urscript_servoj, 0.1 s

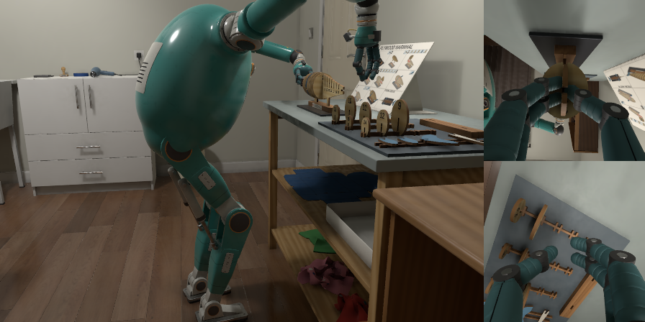R joints 92 115 -63 120 109 -79 12, 404 -403 959, 10 5 -99, 94 31 11, 16, tips 0 -17 146, 12 16 146, -12 16 147. L joints 95 72 -82 78 -19 70 -10, 531 160 904, -20 -86 -47, 97 -23 1, 0, tips 0 9 145, 12 -8 146, -12 -8 146. Torso joints 401. Base. Camera -442 -1494 1017, 35 90 -24, 93 -37 -1
servoj([1.6032, 2.0012, -1.0939, 2.0941, 1.8963, -1.3848, 0.2125]) # right
rq_move(223) # right
set_thumb([0.000, -0.017, 0.146]) # right
set_index([0.012, 0.016, 0.146]) # right
set_middle([-0.012, 0.016, 0.147]) # right
servoj([1.6541, 1.2508, -1.4359, 1.3542, -0.3283, 1.2280, -0.1719]) # left
rq_move(255) # left
set_thumb([0.000, 0.009, 0.145]) # left
set_index([0.012, -0.008, 0.146]) # left
set_middle([-0.012, -0.008, 0.146]) # left
set_torso([0.401])
set_base([0.000, 0.000, 0.0000])

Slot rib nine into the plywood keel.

servoj([1.5498, 2.0985, -1.1370, 2.0249, 1.9180, -1.3418, 0.1710]) # right
set_middle([-0.012, 0.015, 0.147]) # right
set_thumb([0.000, -0.011, 0.134]) # left
set_index([0.012, 0.008, 0.139]) # left
set_middle([-0.012, 0.007, 0.139]) # left
